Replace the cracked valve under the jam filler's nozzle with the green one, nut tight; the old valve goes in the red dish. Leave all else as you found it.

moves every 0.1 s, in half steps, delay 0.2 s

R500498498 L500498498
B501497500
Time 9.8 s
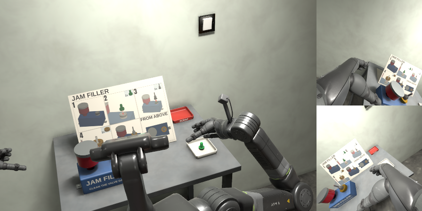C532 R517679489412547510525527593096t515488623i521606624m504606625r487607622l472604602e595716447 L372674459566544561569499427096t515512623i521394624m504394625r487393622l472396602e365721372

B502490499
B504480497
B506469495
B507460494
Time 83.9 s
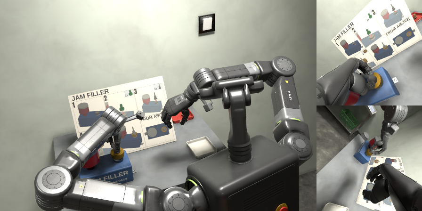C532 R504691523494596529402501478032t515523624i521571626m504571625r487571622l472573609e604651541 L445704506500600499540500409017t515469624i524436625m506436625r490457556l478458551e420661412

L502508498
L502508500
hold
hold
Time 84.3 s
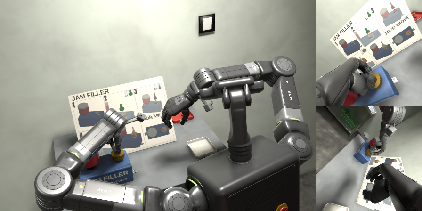C532 R504691523494596529402501478032t515523624i521571626m504571625r487571622l472573609e604651541 L445707506500600499540500409017t515469624i524436625m506437625r490457556l478458551e420662412

Lt501483495m499507498
L502498498502496500500t500492498i499505499m500503499
L502498498502490500500t500501500i500499500m501500500
L502498498502478500500m501499500
L502498498500466500500t500501500i500498500m500498500
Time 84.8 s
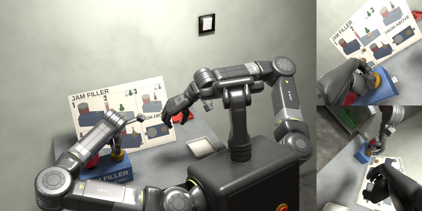C532 R504691523494596529402501478032t515523624i521571626m504571625r487571622l472573609e604651541 L445707506500600500542500409018t515469625i524436625m506436625r490457556l478458551e420662412

L504498498500448500500t500501500i500498500m500498500e510474539
L504498500500432500500t500503500i500497500m500497500
L504498500500420500500t500510500i500492500m500492500r500501504l500501503e525458573
L502498500498412500500t500514500i500487500m500487500
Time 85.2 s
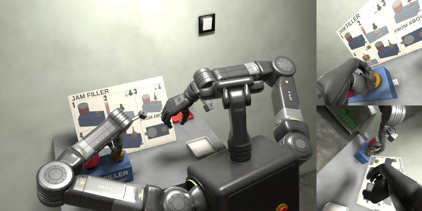C532 R504692523494596529402501478032t515523624i521571626m504571625r487571622l472573609e604651541 L445707506500600501567500426023t515472625i524433625m507434625r490457556l478458551e422658420

L502498500500410500500t500516500i499485500m500484500r501503505l501503504
L504500498498410500500r500501505l501502503e540462579
L504498498498408500500r500500505l501501503e551448572
L502496498500410500500e556450566
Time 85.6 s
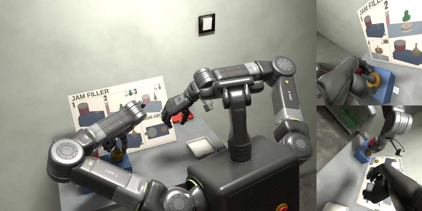C532 R504691523494596529402501478032t515523624i521571626m504571625r487571622l472573609e604651541 L445707506501600501598500478054t515487625i524418626m507418626r490460561l478461555e428650436

L502496498500410500500r500500502l500500502e556456560
R502498498 L500500498498414500500e547472553
L500506500500430500500l500500502
L500518500500450500500
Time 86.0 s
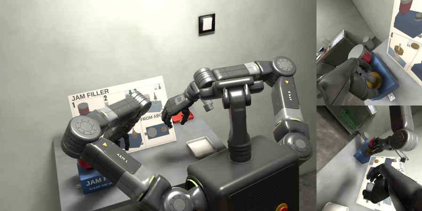C532 R504691523494596529402501478032t515523624i521571626m504571625r487571622l472573609e604651541 L445707506500600501591499542060t515491625i523416625m507415625r490460565l478461558e439641447

L500520498500464500500
L502516498500472500500e510502517
L502506498500484500500e511494509
L502500498500494500500
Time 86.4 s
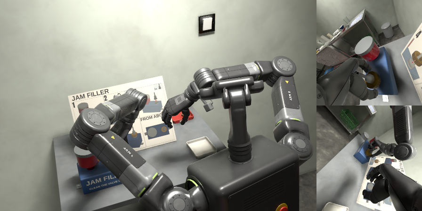C532 R504692523494596528402501478032t515523624i521571626m504571625r487571622l472573609e604651541 L445710506500600500572500569061t515491625i523416625m507415625r490460566l478461560e441643452

hold
hold
hold
hold
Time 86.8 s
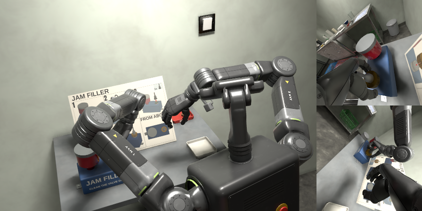C532 R504691523494596529402500478032t515523624i521571626m504571625r487571622l472573609e604651541 L445711506500600500566500575061t515491625i523416625m507415625r490460566l478461560e442642453

hold
L498498498
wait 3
L502498498500502500500t500498500i500502500m499503500
L502498496500506500500t500492500i500505500m499505500
L502498496500512500500t500491500m500505500
